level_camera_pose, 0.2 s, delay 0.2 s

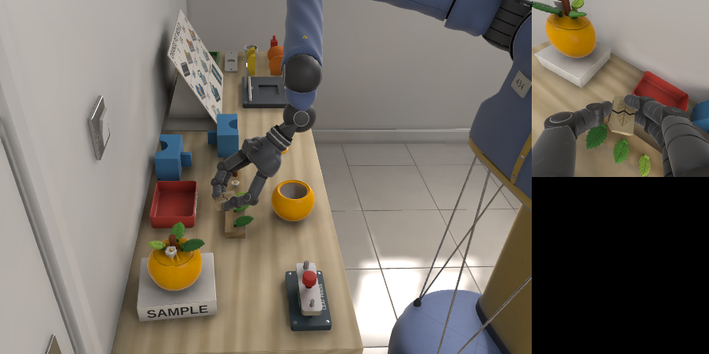R -77 755 931, -65 71 -28, -53 -15 84, 24, tips 0 -24 176, 15 15 175, -15 31 179. Camera 858, 2 60 80, 100 -3 0
R481689483435571472447485584024t500500500i500500500m500500500

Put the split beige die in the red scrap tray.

R457689493431571487467485593009t500512496m500477493
